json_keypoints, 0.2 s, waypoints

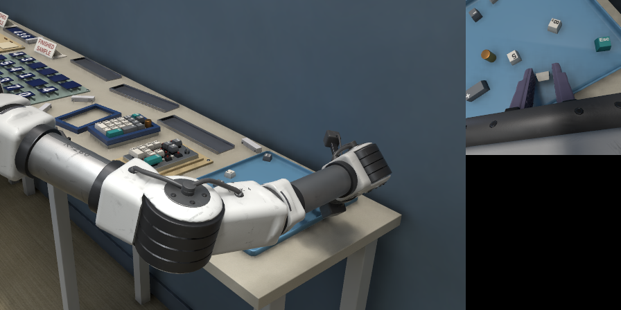R 800 -49 23, 5 71 -70, 100 -7 -1, 26. Base. Camera 225 -798 593, 43 78 -45, 88 -47 3
{"arm": {"points": [794.2, -133.6, 107.6, 776.9, -46.8, 23.3, 822.9, -50.3, 23.0]}, "base": [0.0, 0.0, 0.000]}

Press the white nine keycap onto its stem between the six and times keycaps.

{"arm": {"points": [793.7, -132.4, 104.6, 776.1, -46.0, 20.0, 822.1, -49.3, 19.7]}, "base": [-0.6, -0.1, 0.000]}
